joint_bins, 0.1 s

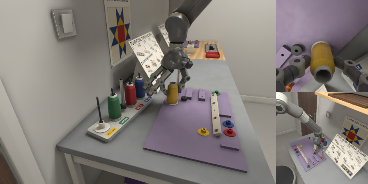R joints 34 48 20 95 -33 45 -56, 617 -186 76, 3 3 -100, 77 64 4, 42, tips 0 -33 176, 30 125 157, 0 32 178, -30 124 157. Torso joints 832. Base. Camera 511 503 404, 33 -83 -44, -94 -35 -4

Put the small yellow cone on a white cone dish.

128 128 128 128 128 128 128 42 128 132 126 128 124 132 128 122 126 128 125 130 128 128 128 128
